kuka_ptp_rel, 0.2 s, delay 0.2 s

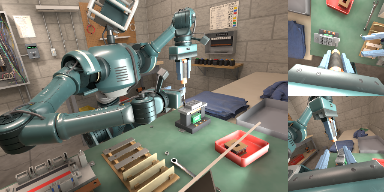R joints 61 62 -69 114 -19 43 95, 398 -74 220, -4 100 -5, 100 4 0, 44. L joints 130 19 -107 100 126 -81 54, 387 28 246, 0 -1 -100, -33 -94 1, 33. Torso joints 374. Base. Camera 643 -582 401, -58 75 -33, 81 58 -10

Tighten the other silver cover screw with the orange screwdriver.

R: PTP_REL {A1 -0.07, A2 -0.03, A3 -0.02, A4 -0.03, A5 -0.01, A6 -0.01, A7 -0.09}
L: PTP_REL {A1 3.74, A2 -1.78, A3 -4.52, A4 -0.45, A5 3.97, A6 2.70, A7 21.47}
L: GRIP(0.0)
